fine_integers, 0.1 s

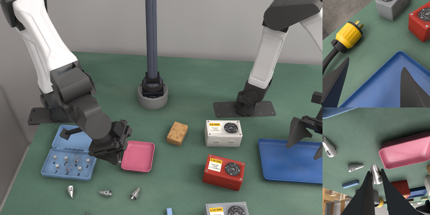R 286 -110 867, 13 53 -84, -97 25 1, 15. L 305 373 910, 65 -52 -55, -75 -52 -40, 75. Camera 770 -16 1579, -68 4 -73, 5 100 1
28568,-10964,86719,-16189,20972,4861,1544,30525,37324,91011,22383,-14937,14494,7500

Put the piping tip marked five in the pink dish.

26600,-8305,87200,-15674,21318,4664,1307,30529,37319,91012,22382,-14940,14494,7500
